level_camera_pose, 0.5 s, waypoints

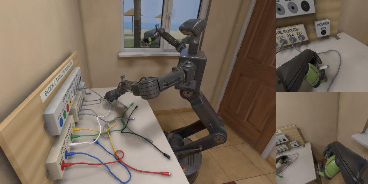R 68 207 1381, -28 71 -64, -91 1 41, 10, tips 17 29 106, 17 64 108, 6 43 74, -10 40 66, -22 39 60. L -186 541 929, -9 86 49, 98 0 18, 10, tips 18 -30 106, 17 -65 108, 6 -43 74, -10 -40 66, -21 -39 60. Base. Camera 574, 1 45 89, 100 -3 0
R517552595472571436409501541010t500500500i500500500m500500500r500500500l500500500 L453635482491586549598500518010t500500500i500500500m500500500r500500500l500500500 B500500500

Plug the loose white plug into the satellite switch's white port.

Rm500500499 L452644481492587549599500517010t500501499i500499500
